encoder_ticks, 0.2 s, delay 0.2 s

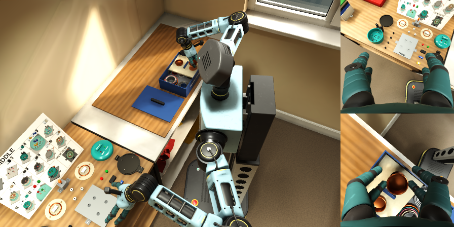R joints 75 117 -93 121 -98 92 75, 196 -524 129, -32 -11 -94, -34 94 0, 60, tips 18 -38 131, 19 38 131, -19 32 131, -19 -31 131. L joints 84 115 -67 136 -94 67 -60, 402 416 312, 61 5 -79, 9 -100 0, 112, tips 19 66 131, 19 -66 131, -19 -66 131, -19 66 131. Torso joints 717. Base. Camera 82 680 1316, 14 -56 -82, -99 -15 -7
2898,3374,991,3424,936,3091,2906,60,18,-38,131,19,38,131,-19,32,131,-19,-31,131,3001,3352,1285,3593,979,2806,1369,112,19,66,131,19,-66,131,-19,-66,131,-19,66,131,717,0,0,2048

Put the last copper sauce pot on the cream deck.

2890,3366,975,3418,928,3069,2911,60,18,-39,131,19,39,131,-19,27,131,-19,-25,131,3001,3351,1285,3593,979,2806,1370,112,19,66,131,19,-66,131,-19,-66,131,-19,66,131,717,0,0,2048
